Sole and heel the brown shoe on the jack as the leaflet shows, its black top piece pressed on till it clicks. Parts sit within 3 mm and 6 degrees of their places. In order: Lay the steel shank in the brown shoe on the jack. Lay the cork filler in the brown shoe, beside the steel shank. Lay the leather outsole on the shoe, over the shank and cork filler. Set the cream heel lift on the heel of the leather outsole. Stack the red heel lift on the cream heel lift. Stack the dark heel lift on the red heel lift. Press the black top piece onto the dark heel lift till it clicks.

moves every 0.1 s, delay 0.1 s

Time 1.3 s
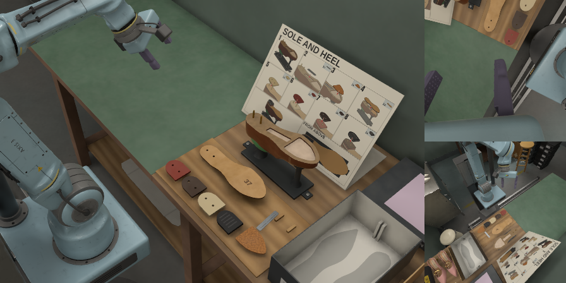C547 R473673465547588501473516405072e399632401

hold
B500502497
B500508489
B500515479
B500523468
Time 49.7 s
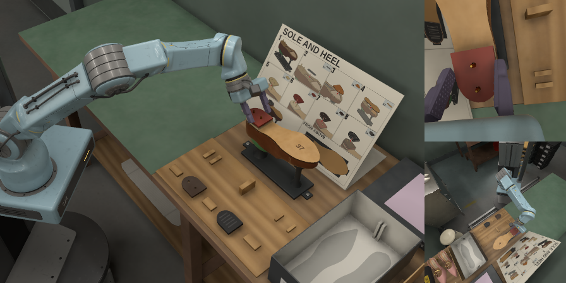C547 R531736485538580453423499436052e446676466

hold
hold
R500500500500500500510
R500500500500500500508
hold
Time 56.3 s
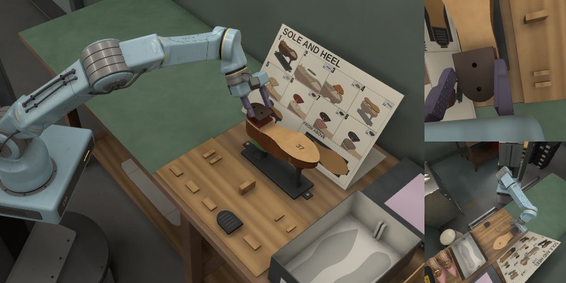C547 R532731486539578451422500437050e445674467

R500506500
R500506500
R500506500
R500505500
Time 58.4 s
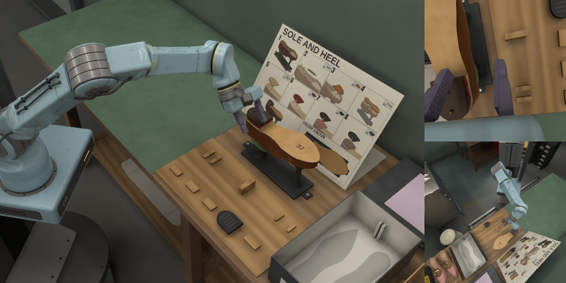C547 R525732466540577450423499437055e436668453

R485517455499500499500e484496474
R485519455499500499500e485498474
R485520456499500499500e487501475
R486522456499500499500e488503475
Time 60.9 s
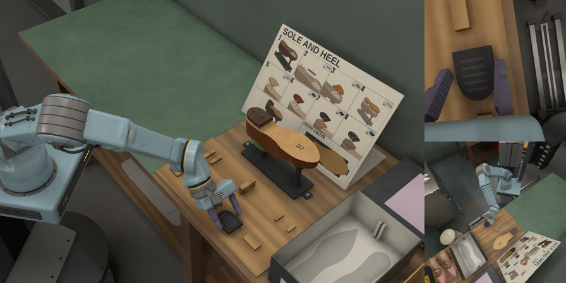C547 R509766421543574448423500436055e429677426

R500500500
hold
hold
hold
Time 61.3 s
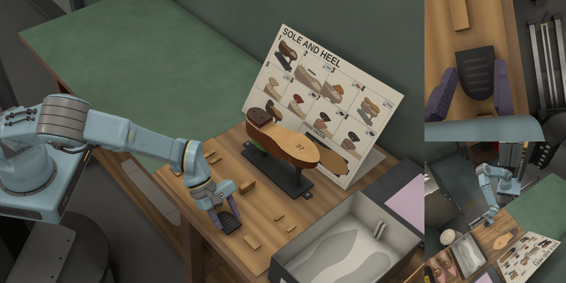C547 R509766421543574448423500436047e429677426

R500500500500500500494
hold
hold
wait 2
R502490506e498497503
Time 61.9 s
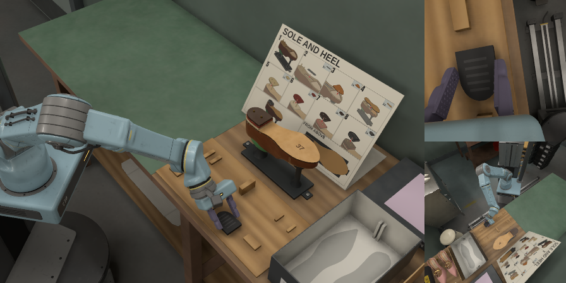C547 R509766421543574448423500436047e429677426

R505480514e498491509
R508471525e500486518
R512467535e502485524
R513466540e504486527
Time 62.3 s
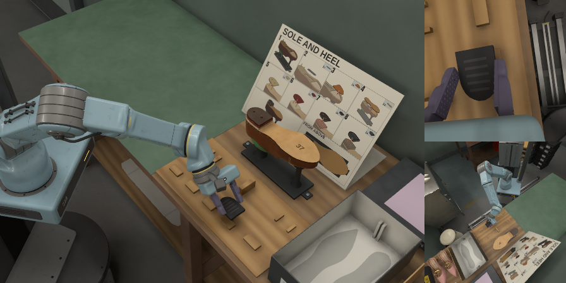C547 R513755431543574448423500436047e429672433

R514467542e506488527
R515468543501500500500e507491527
R515469544e508493527
R515471545e509496527
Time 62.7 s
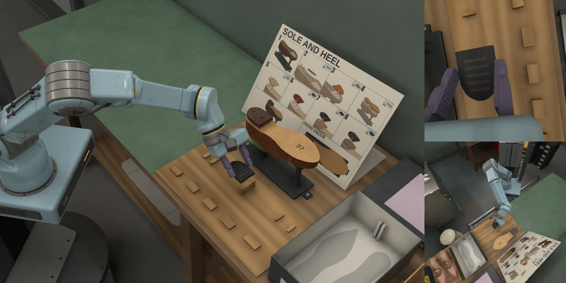C547 R519741450543574449423500436047e432668445

R515472546e511498528
R516474547e512500529
R516476547e514503530
R516483548500500499500e516507530
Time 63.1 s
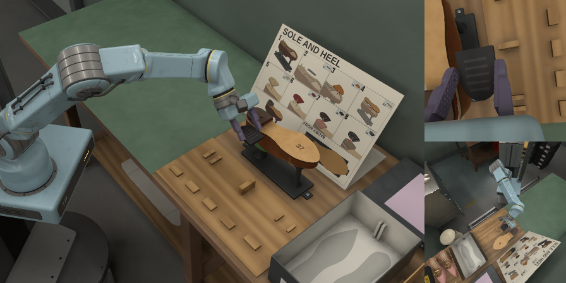C547 R526729470543574449423500437047e437668457

R516489548e517511531
R512502534
R507512519
R503511507
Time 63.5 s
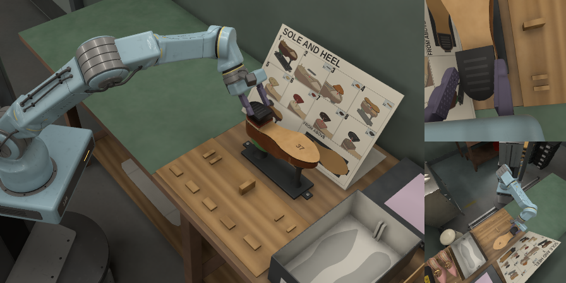C547 R531728485543574448423501437047e443672467

hold
R499500500501500500500
hold
R500501500
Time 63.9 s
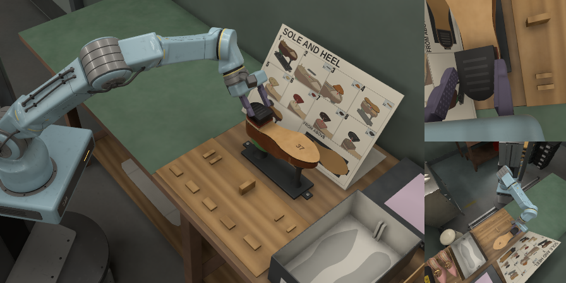C547 R531730486543574449423502436048e444673468

R500503500500500499500
R500505500500499498500
R500506500
R500506499
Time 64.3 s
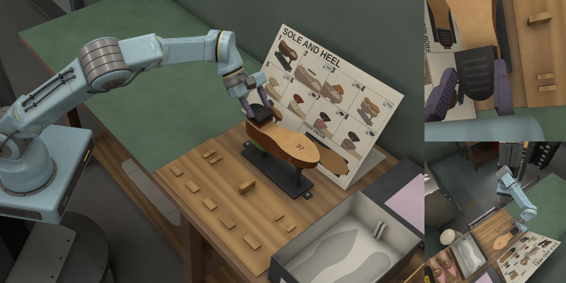C547 R531732486545574450423503436048e444673467

R500507500
R500509499499500501500
R501512499499500502500
R501516498500500503500
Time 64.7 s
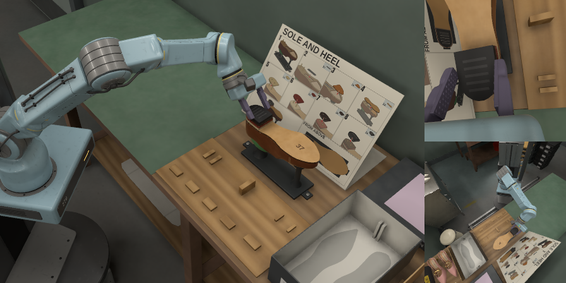C547 R531733486546573449423503436048e444673468

R501518498500500504500
R501520498
R501521498
R501519498
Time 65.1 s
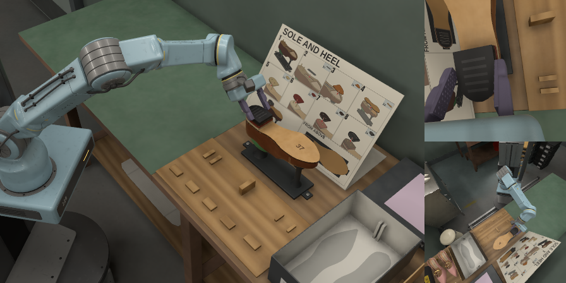C547 R531733486547572449423504436049e445674468

R501514498
R500508499500500504500e504505497
R500504499500500502500
R500500500
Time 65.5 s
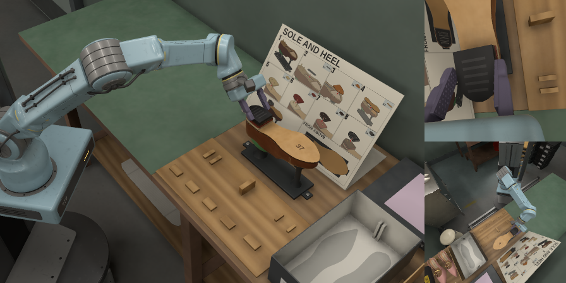C547 R531734486546573449423503436049e445674467

R500499500500500501500
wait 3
R500498500
hold
hold
R500498500500500500510
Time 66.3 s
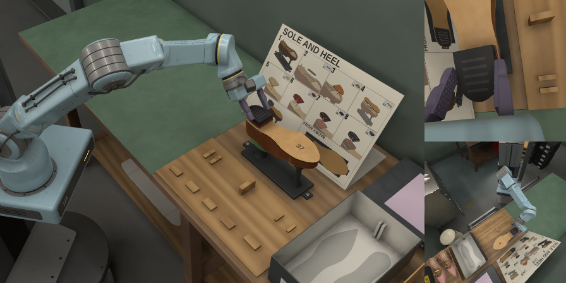C547 R531733486545573449423503436048e445674467

R500498500500500500508
R500498500
hold
R500498500
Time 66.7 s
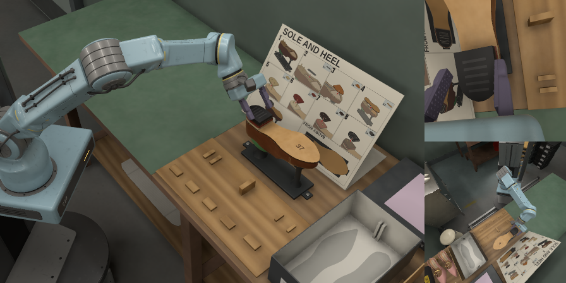C547 R531733486545573449423503436057e444673467

R499494500
R497487500500500500515
R493480500
R487473501
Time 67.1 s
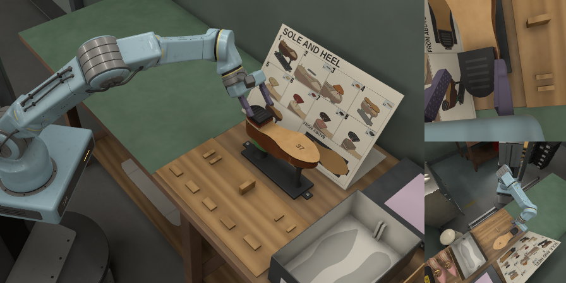C547 R530727486545573449423503436069e442670468

R479469503e479480499
R474467504e475478498
R472469503
R475478503
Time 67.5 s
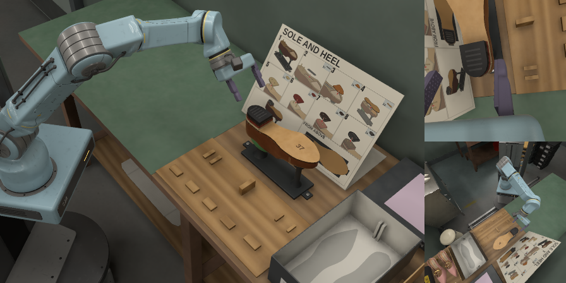C547 R519714487546573449423503436072e431661467

R481490502
R489499501
R495500500
R499500500
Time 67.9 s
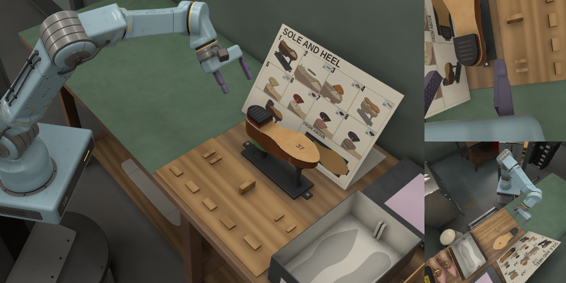C547 R514711488545573449423503436072e426657468

hold
hold
hold
hold
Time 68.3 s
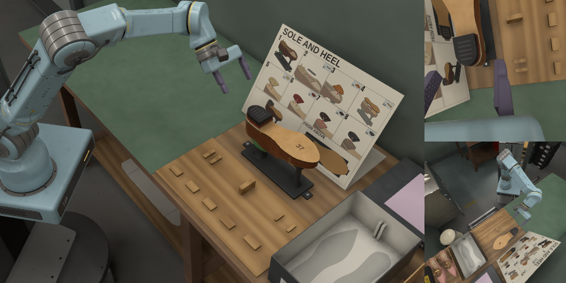C547 R514711488545573449423503436072e426657468

hold
hold
hold
hold
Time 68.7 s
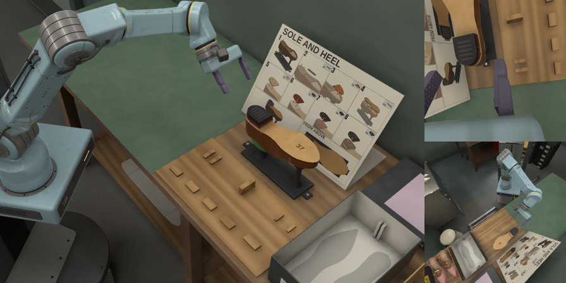C547 R514711488545573449423503436072e426657468

hold
hold
hold
hold
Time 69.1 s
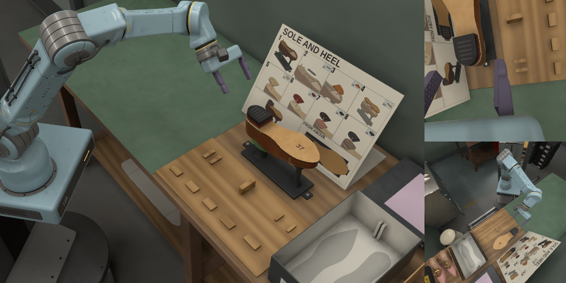C547 R514711488545573449423503436072e426657468

done
